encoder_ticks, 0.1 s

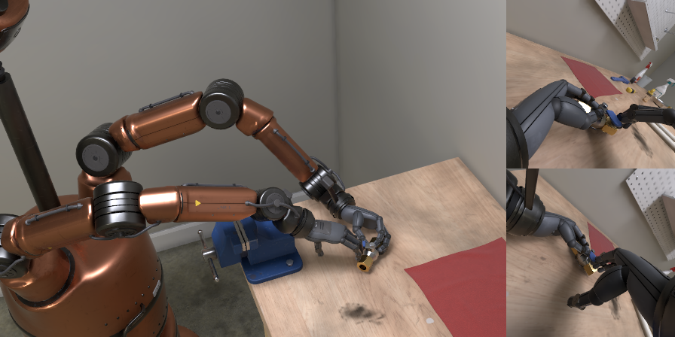R joints -22 66 15 64 -77 27 61, 639 181 41, 16 15 -98, 92 32 20, 71, tips 13 -2 104, 13 82 105, 3 80 105, -10 81 102. L joints 16 56 -9 79 -63 -48 116, 696 229 35, 46 -88 -16, -88 -47 9, 10, tips 16 -29 103, 17 -45 103, 4 -59 107, -11 -63 102. Torso joints 46. Camera 1067 -770 1181, -42 64 -65, 88 47 -10
1796,2793,2223,2776,1177,2353,2748,71,13,-2,104,13,82,105,3,80,105,-10,81,102,2234,2680,1950,2947,1327,1504,3366,10,16,-29,103,17,-45,103,4,-59,107,-11,-63,102,46

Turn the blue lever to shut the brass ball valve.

1797,2802,2236,2769,1186,2353,2721,70,13,-2,104,22,80,106,3,80,106,-10,81,102,2224,2686,1955,2947,1340,1517,3357,0,18,-60,87,17,-35,98,4,-43,100,-11,-57,101,45
